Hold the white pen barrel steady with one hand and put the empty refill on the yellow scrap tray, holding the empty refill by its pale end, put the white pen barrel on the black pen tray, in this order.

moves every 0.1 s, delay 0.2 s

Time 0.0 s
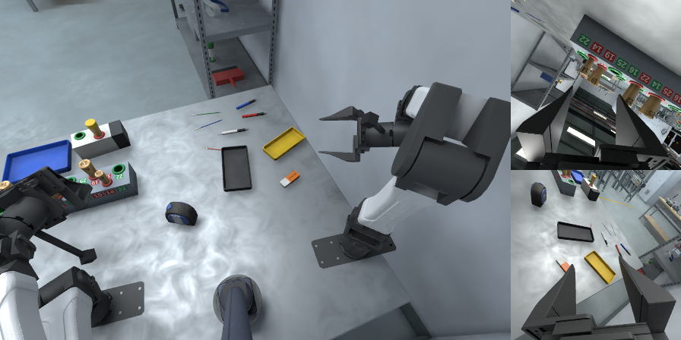C555 R536617357415542531502445583075 L398627321488541590412538471075

hold
R499503502503497497500 L501500500499501500500
R498508505508493492500 L503500500498502501500
R494511510515486486500 L507499502497506501500
R488513514521479481495 L513497504495510502497
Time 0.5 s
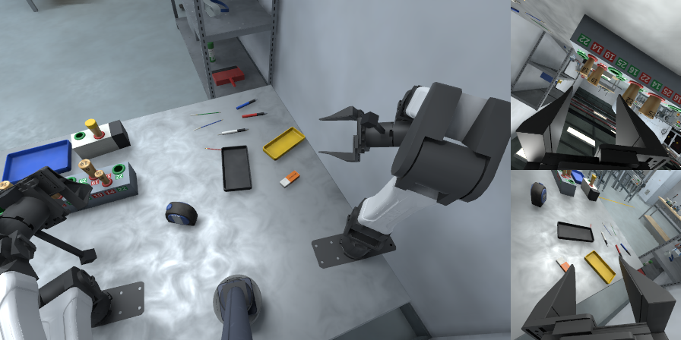C555 R536617357414542530501444583075 L398627322489541590412538472075

R483514518527471478500 L519494507493515503500
R479514521530466476494 L526490509492519504494
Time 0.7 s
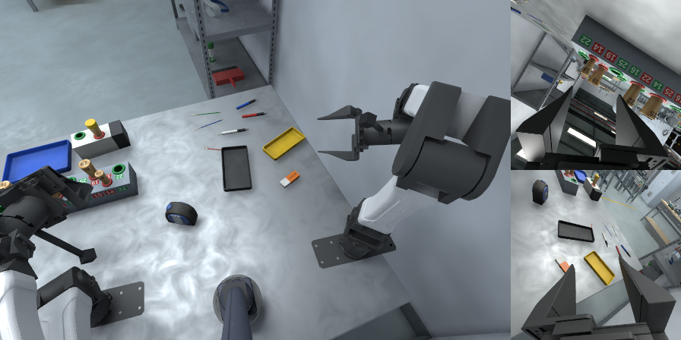C555 R534618358415545526493440580070 L399627322491542590411538474072

R477514524532462476500 L533489511491524505500
R477514525533461477495 L541490512491529505493
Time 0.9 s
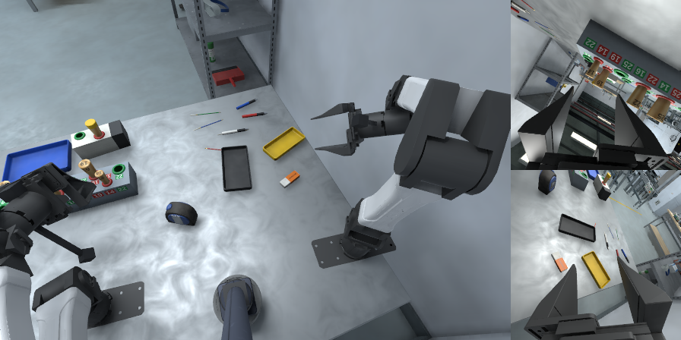C555 R531619361416550520476432570064 L402625324498545589409536480066

R478514526533459479500 L548494513491533505500
R479514526533458480494 L553498513491535505493
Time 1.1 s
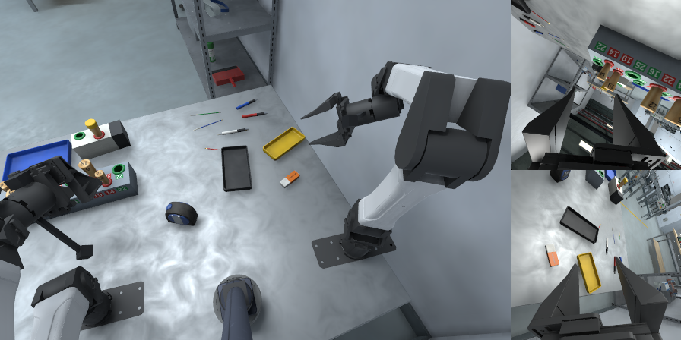C555 R527620364418556512457427553059 L408623326509548587406534491059

R479514527534457481500 L555502512491537505500
R480513525533456482495 L555504511492538505493
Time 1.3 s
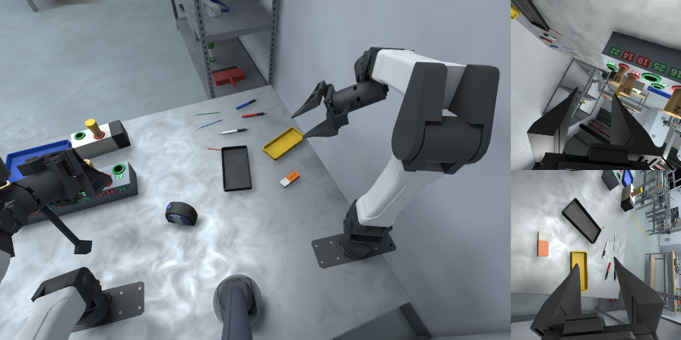C555 R522621369422562505442425531053 L415622328523552582406532506052

R480514526533455483500 L554507510493538505500
R480515527533455484494 L554508508493539504493
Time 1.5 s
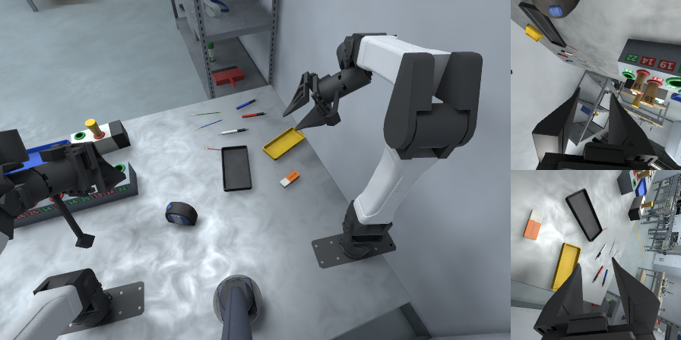C555 R521622375426568500432427505048 L427622333536556574407531521045

R481517528533454485500 L553510506494540504500
R481519530533454486495 L553512504494541503493
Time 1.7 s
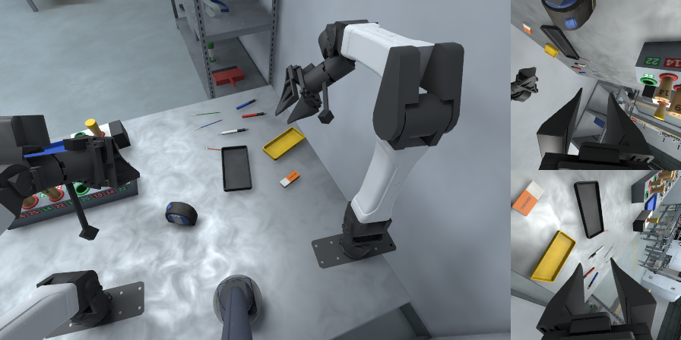C555 R512623379433574496429435472042 L434623333551561560414531541038

R480521532533453486500 L552514503494541503500
R478523533534452487494 L552515502493540502500
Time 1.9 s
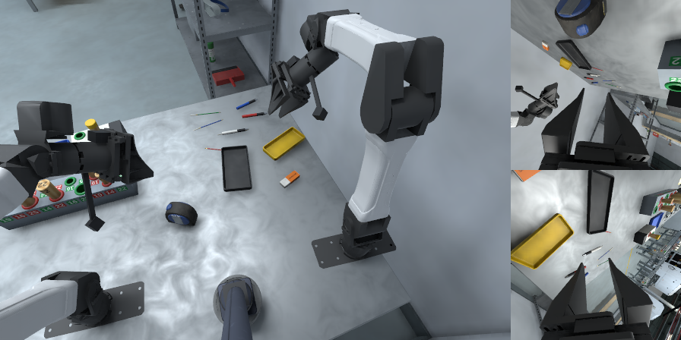C555 R509624382437578495433442454037 L440624334558564551420531552031

R477524534535452488500 L550514503493538501500
R476525534535451489500 L547512504494536501500
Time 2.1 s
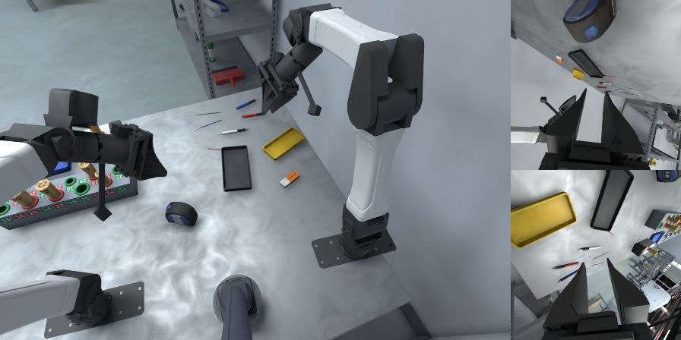C555 R504627387442582495442455432031 L448627336565567536431532565031

R476526534535452489500 L541511504494532500500
R475528533534453490500 L536510503495528500500
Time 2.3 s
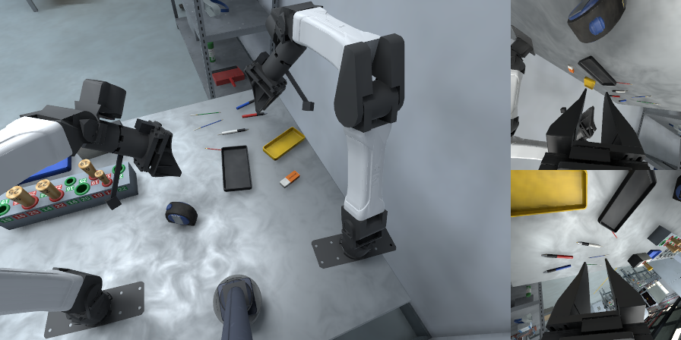C555 R500630391448585495458469415031 L456629338570568522444533576031

R477529526531457491500 L529510501495523500500
R480529517525462493500 L523508501496519499500
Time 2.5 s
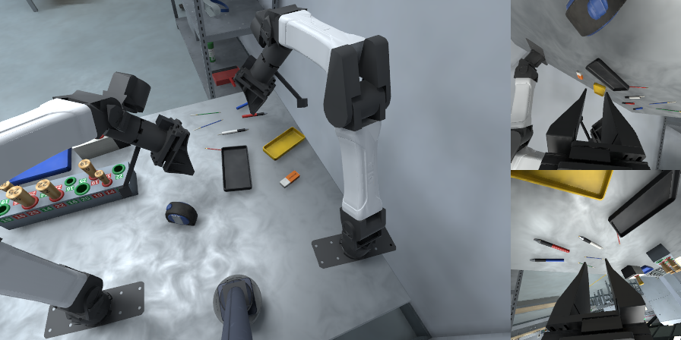C555 R498634396453588496477484404031 L466631342572569510455535582031

R485528510519471494500 L518506500497515499500
R488526507512479496500 L515505499498512499500
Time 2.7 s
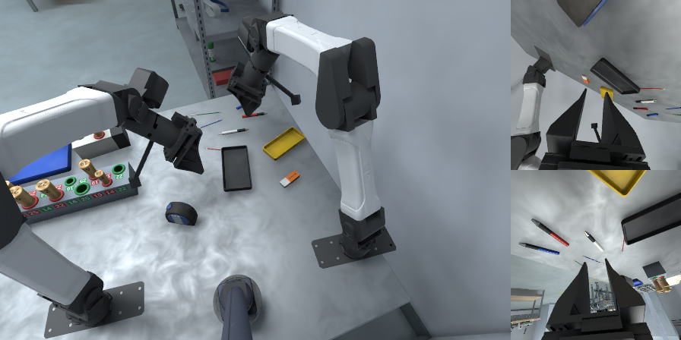C555 R492638396457590499497497400031 L467632341572569500465536586031

R492522506508487497500 L511503499498509499500
R494517507 L508502499
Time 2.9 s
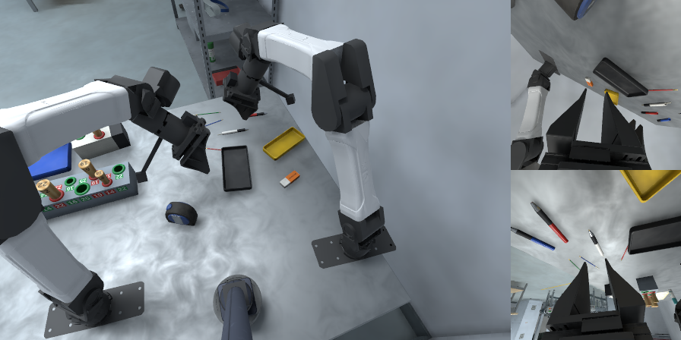C555 R490642396460591499511504401031 L470633342572569495471537588031

R497511506 L505500499
L504500498499503499500
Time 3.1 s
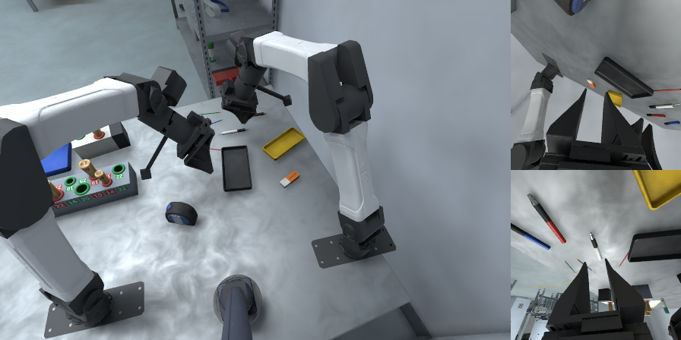C555 R489646396461592499517506402031 L472634342572569491474538589031

hold
R499503503
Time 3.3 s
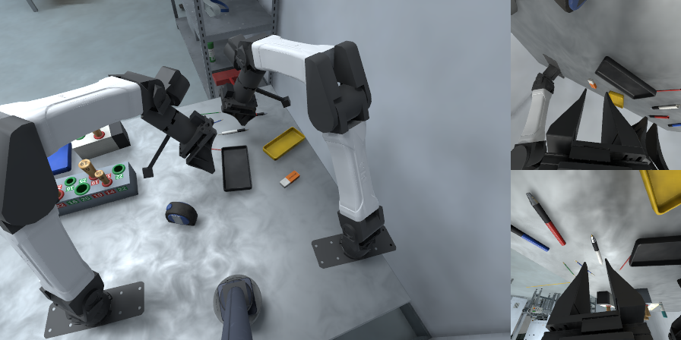C555 R488647397461592500519508402031 L472634342572569490475538589031

R499503503501499499500
L501499498
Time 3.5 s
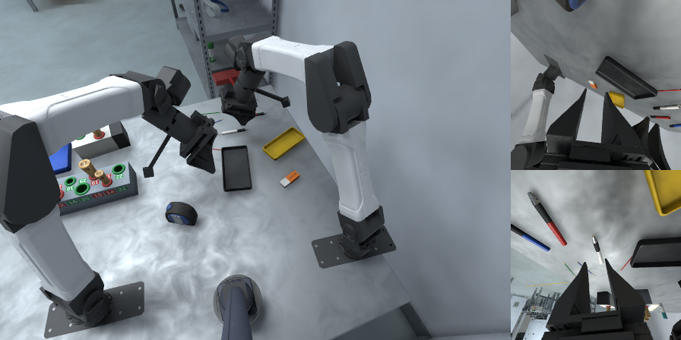C555 R488647397461592500519508402031 L473634342572569490476538589031

hold
hold
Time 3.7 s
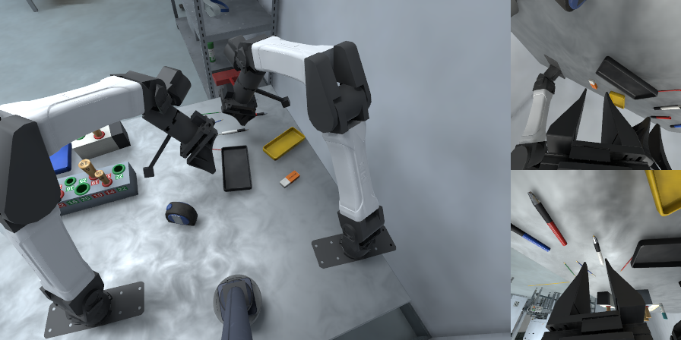C555 R488648397461592500519508402031 L473634342572569490476538589031

R501504499499498499500
R501509495496496499497
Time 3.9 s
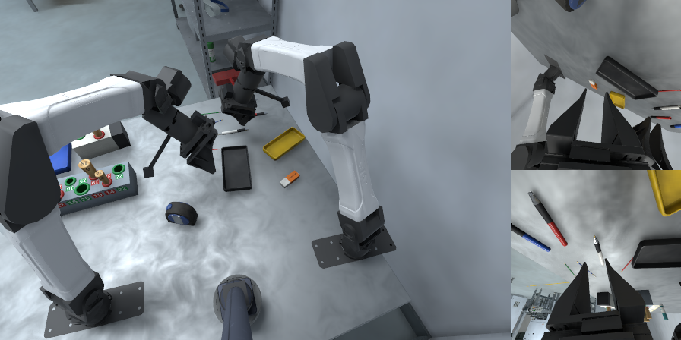C555 R488648397461592500519508402031 L473634342572569489476538589031

R501516494494495499500
R500524495492495499500
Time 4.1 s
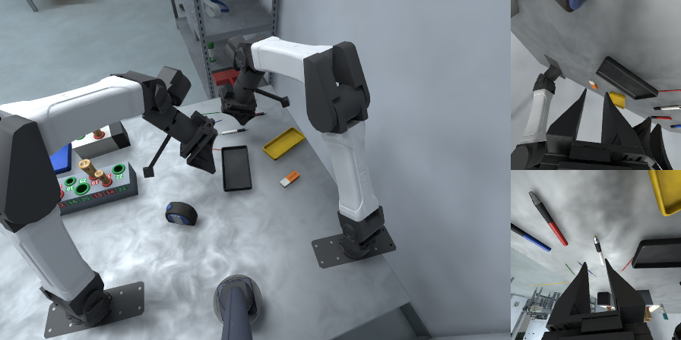C555 R488648398461592500519508402031 L472634342572569489476538589031

R499526497492496499500
R499524498
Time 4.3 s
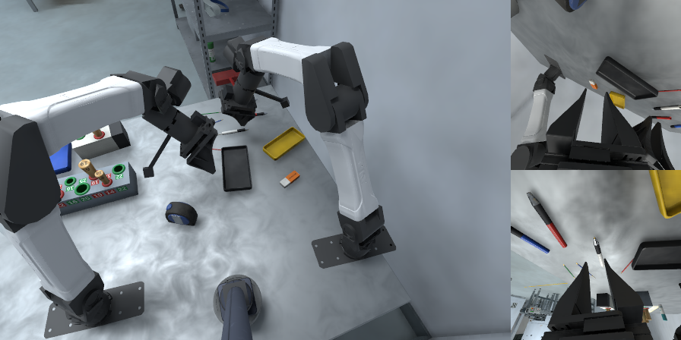C555 R488650397462593497521506402028 L472634342572569489476538589031

R500518498496498500500
R501513497497498500500
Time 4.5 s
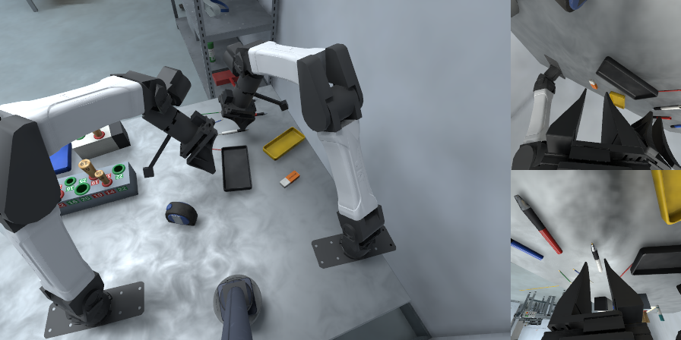C555 R488654397463593493522502403028 L472634342572569489476538589031

hold
hold
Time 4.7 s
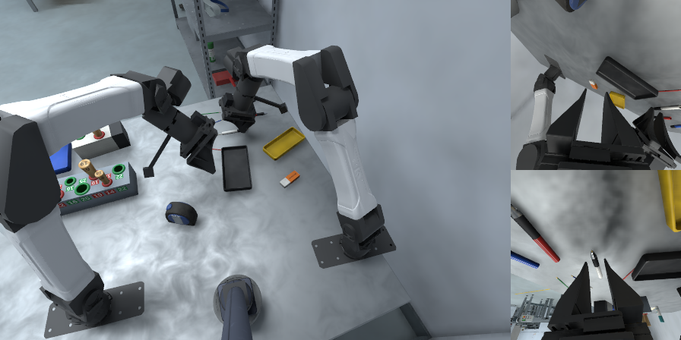C555 R488657397464593491523500403028 L472634342572569489476538589031

R499504499
hold
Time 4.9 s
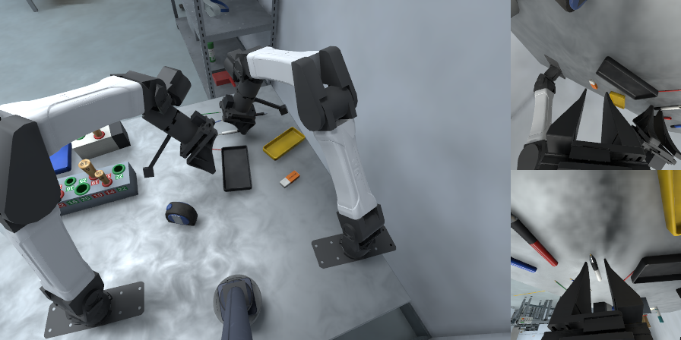C555 R489658396464593490523499403028 L472634342572569489476538589031

R499503499500499501497
hold
R499503501500499500497
